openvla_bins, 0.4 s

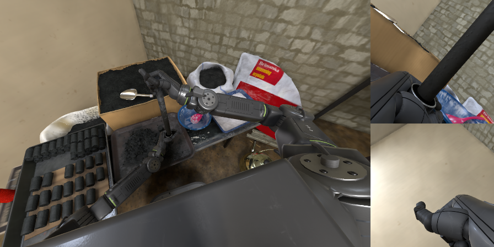R -129 -106 350, -91 30 -27, -35 -92 15, 0, tips 51 56 84, 17 35 53, 5 32 56, -8 26 53, -19 22 62. L -53 47 669, 87 -36 35, 49 76 -42, 0, tips 14 -32 102, 18 -45 104, 3 -42 103, -10 -41 102, -24 -49 92. Base. Camera 682, 0 -55 -84

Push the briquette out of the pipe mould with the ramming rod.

128 128 128 128 128 128 0 128 128 128 130 128 129 128 129 129 128 128 128 128 128 128 128 134 137 128 128 128 0 128 128 128 128 127 128 128 128 128 128 128 128 128 128 128 128 128 128
